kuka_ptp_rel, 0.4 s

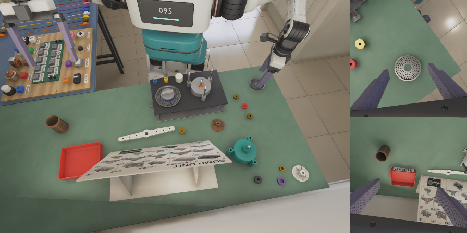R joints 151 75 -112 117 -72 91 -154, 418 -321 1124, 46 14 -88, -30 95 0, 128. L joints 97 133 -97 140 -89 93 -92, 151 440 856, -2 -9 -100, -99 17 0, 90. Torso joints 303. Base. Camera 769 166 1572, -43 -11 -90, -18 98 -3

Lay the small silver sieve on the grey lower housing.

L: PTP_REL {A1 -1.98, A2 -1.43, A3 -8.96, A4 -1.07, A5 -6.94, A6 -7.95, A7 0.44}
